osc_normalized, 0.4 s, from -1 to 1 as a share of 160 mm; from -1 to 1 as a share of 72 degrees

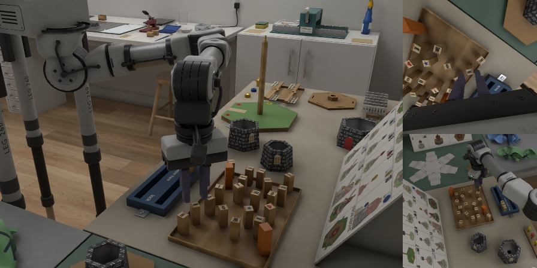R 695 -165 74, 0 1 -100, -69 -72 -1, 24. Camera 987 -705 495, -41 80 -43, 89 46 0

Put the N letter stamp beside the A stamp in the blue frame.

[0.013, -0.019, -0.019, -0.001, -0.003, 0.014, 0.57]
